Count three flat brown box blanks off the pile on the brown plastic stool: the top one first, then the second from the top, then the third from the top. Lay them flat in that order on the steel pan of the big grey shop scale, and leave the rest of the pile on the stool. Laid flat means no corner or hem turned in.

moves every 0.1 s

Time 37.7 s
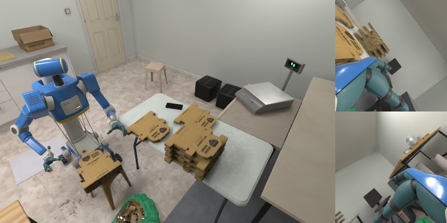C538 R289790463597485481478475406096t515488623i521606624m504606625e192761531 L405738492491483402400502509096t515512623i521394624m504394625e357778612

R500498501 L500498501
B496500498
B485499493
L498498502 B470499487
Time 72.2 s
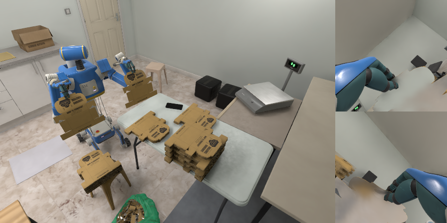C538 R331672518548570447546428448000t515537625i522548625m503549626e287734538 L431671608548569446454572552000t515462625i522449626m504452626e418733654

B503565500
B503567500
B503568500
B503569500
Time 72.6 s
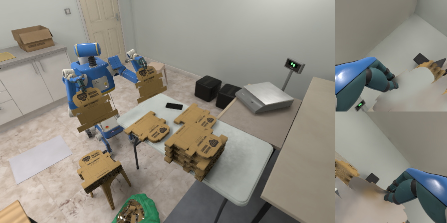C538 R354672537548570447546428448000t515537625i522548625m503549626e310734557 L454671627548569446454572552000t515462625i522449626m504452626e441733673

B503571500
B503572500
B504573500
B504573500
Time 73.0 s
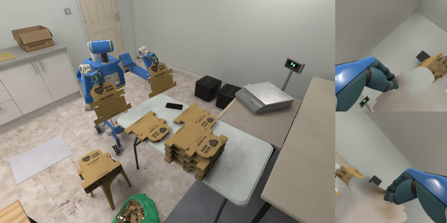C538 R379672557548570447546428448000t515537625i522548625m503549626e334734577 L479671647548569446454572552000t515462625i522449626m504452626e465733693

B503574499
B503574499
B504575500
B504575500
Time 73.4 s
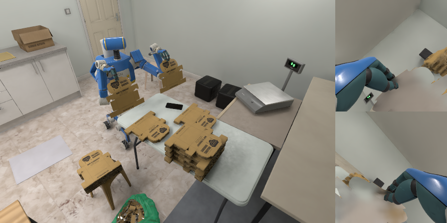C538 R404671578548570446546428448000t515537625i522548625m503549626e360734598 L505671668548569446454572552000t515462625i522449626m504452626e491733713

B503575500
B503573500
B503573500
B503572500
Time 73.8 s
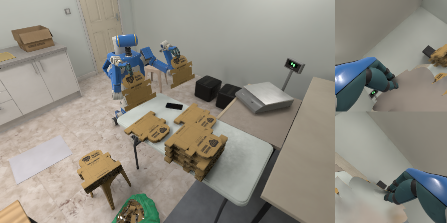C538 R427671597548570446546428448000t515537625i522548625m503549626e385734619 L527671686548569446454572552000t515462625i522449626m504452626e517733734

B503571500
B504569500
B504568499
B503567499
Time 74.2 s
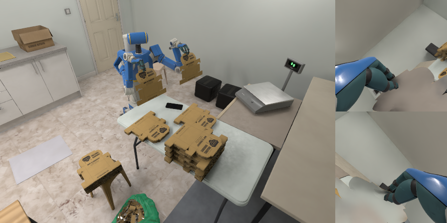C538 R454672619548570446546428448000t515537625i522548625m503549626e410734638 L555671708548569446454572552000t515462625i522449626m504452626e541733754

B503564500
B503562500
B503561500
B502558500
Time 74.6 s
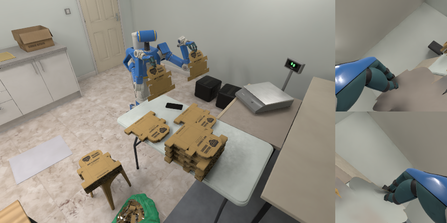C538 R476672636548570446546428448000t515537625i522548625m503549626e431734656 L576671726548569446454572552000t515462625i522449626m504452626e563733771

B502555500
B502553500
B503551500
B503547500
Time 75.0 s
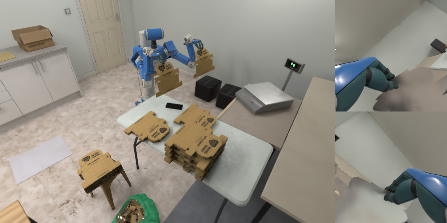C538 R494671651548570446546428448000t515537625i522548625m503549626e449734671 L595671741548569446454572552000t515462625i522449626m504452626e581733786

B502544500
B501541500
B502537500
B502533500
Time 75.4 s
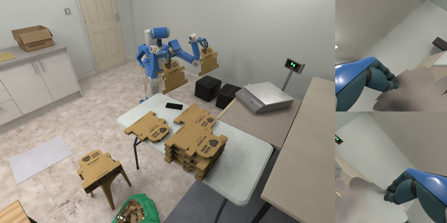C538 R508671663548570446546428448000t515537625i522548625m503549626e464734682 L609671753548569446454572552000t515462625i522449626m504452626e595733798

B501530500
B501527499
B501523499
B501519500
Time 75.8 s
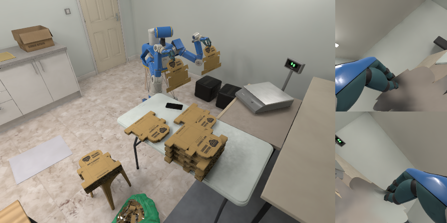C538 R518671671547570446546428448000t515537625i522548625m503549626e473734690 L618671760548569446454572552000t515462625i522449626m504452626e604733805

B501516500
B501512500
B500508500
hold
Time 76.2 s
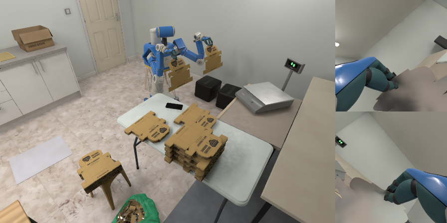C538 R522671674547570446546428448000t515537625i522548625m503549626e477734693 L623671763548569446454572552000t515462625i522449626m504452626e609733809

B502502500
B506504500
B511508500
B517513500
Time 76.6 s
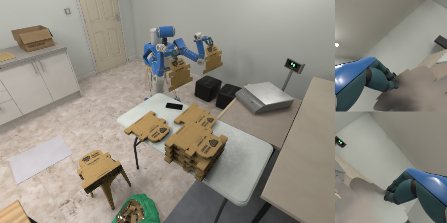C538 R523672673548570446546428448000t515537625i522548625m503549626e480734693 L624670763548569446454572552000t515462625i522449626m504452626e612733808

B523517499
B528521499
B532524499
B537527499
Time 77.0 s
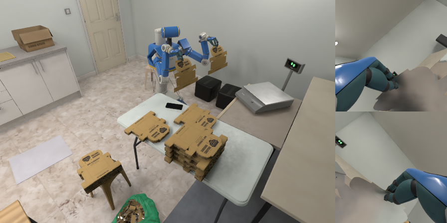C538 R538672670548570446546428448000t515537625i522548625m503549626e495734690 L640671759548569446454572552000t515462625i522449626m504452626e626734805

B541530499
B545533499
B548536499
B551538499
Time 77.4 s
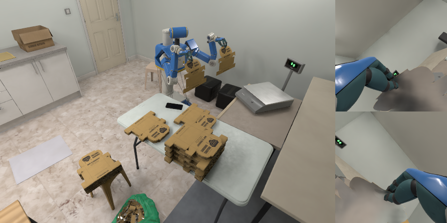C538 R562672665547570446546428447000t515537625i522548625m503549626e518734685 L663671753548569446455572552000t515462625i522449626m504452626e650733799

B554540499
B556542499
B556542499
B557542499
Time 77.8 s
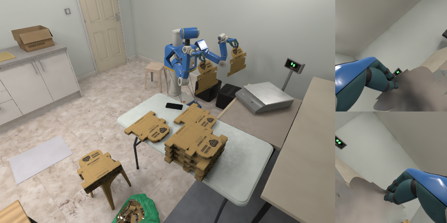C538 R591672658547570446546428447000t515537625i522548625m503549626e547734679 L693671747547569446455572552000t515462625i522449626m504452626e680733793

B558542499
B557542498
B555541498
B554540499
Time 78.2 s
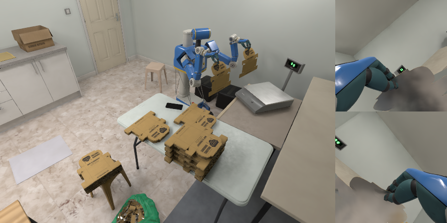C538 R621672651547570446545428447000t515537625i522548625m503549626e577734672 L723671739547569445455572553000t515462625i522449626m504452626e710733785

B552539499
B549536499
B546534499
B542531499
